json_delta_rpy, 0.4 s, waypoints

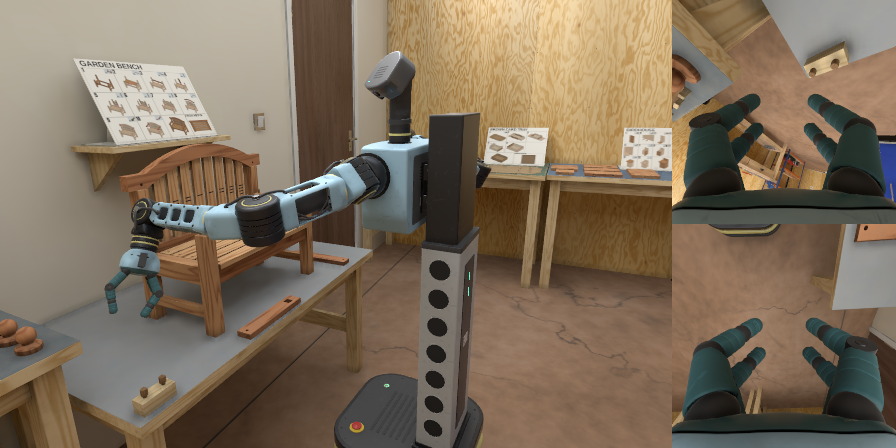R 215 -470 298, 0 0 -100, 100 -1 0, 44, tips 19 -30 131, 19 30 131, -19 30 131, -19 -30 131. L 426 642 221, -15 51 -85, -55 -75 -35, 48, tips 19 32 131, 19 -32 131, -19 -32 131, -19 32 131. Base. Camera -411 1147 648, 49 -83 -27, -86 -50 -3

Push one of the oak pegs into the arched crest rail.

{"right": {"position": {"x": 0.0, "y": 0.1, "z": 0.1}, "thumb": {"thumb_x": 0.0, "thumb_y": -0.1, "thumb_z": 0.0}, "middle": {"middle_x": 0.0, "middle_y": -0.1, "middle_z": 0.0}, "ring": {"ring_x": 0.0, "ring_y": 0.6, "ring_z": 0.0}}, "left": {"position": {"x": -50.4, "y": 21.2, "z": -63.0}, "rotation": {"roll": -21.2, "pitch": -8.0, "yaw": 25.0}, "thumb": {"thumb_x": 0.0, "thumb_y": -0.7, "thumb_z": 0.3}, "index": {"index_x": 0.0, "index_y": 0.3, "index_z": 0.0}, "middle": {"middle_x": 0.0, "middle_y": -0.8, "middle_z": 0.0}}, "base": {"forward": 0.1, "left": -0.1, "turn_left": 0.0}}
